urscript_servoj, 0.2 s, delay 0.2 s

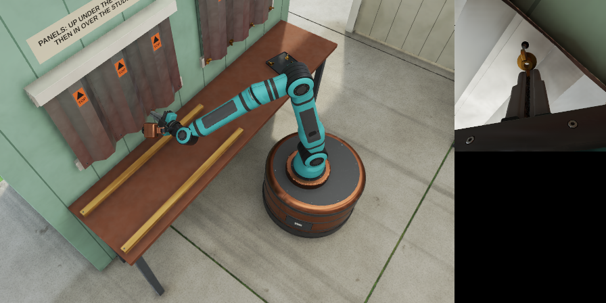R joints 12 11 109 67 -57 -104, 810 -332 968, 47 -88 0, 54 29 -79, 3. Base. Camera 905 883 2289, -21 -54 -82, -92 40 -3
servoj([0.2063, 0.1977, 1.9095, 1.1701, -0.9889, -1.8166])
rq_move(249)
set_base([0.000, 0.000, 0.0000])

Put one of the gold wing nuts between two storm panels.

servoj([0.2144, 0.2005, 1.9105, 1.1614, -0.9844, -1.8090])
rq_move(255)
